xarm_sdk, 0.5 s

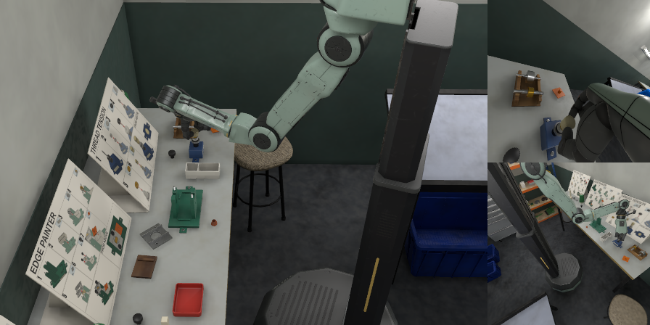R 594 -164 95, 1 0 -100, -36 -93 0, 10, tips 22 36 128, 24 76 130, 8 54 76, -14 52 68. Base. Camera -103 1222 1313, 26 -70 -66, -94 -34 -1
arm.set_servo_cartesian([594.0, -164.3, 95.4, -179.8, -0.8, -20.9])
arm.set_gripper_position(76)
arm.move_thumb(22.2, 35.5, 128.2)
arm.move_index(23.6, 75.7, 130.4)
arm.move_middle(8.3, 54.1, 75.8)
arm.move_ring(-13.6, 51.9, 67.8)
base.move(0.0, 0.0, 0.0)

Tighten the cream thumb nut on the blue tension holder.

arm.set_servo_cartesian([594.2, -164.4, 95.8, -179.8, -0.3, -17.1])
arm.set_gripper_position(87)
arm.move_thumb(22.2, 34.4, 128.3)
arm.move_index(23.6, 76.7, 130.5)
arm.move_middle(8.3, 53.3, 76.3)
arm.move_ring(-13.6, 52.0, 67.8)
